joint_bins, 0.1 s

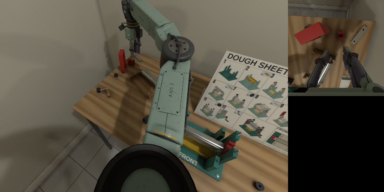R joints 20 101 -88 52 -82 99 -31, 886 75 921, 0 0 -100, 89 -45 0, 42. Torso joints 617. Base. Head 2 52. Camera 231 2 1340, 62 2 -79, 3 -100 0

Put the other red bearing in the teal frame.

117 125 126 111 126 126 112 88 128 128 128 128 128 128
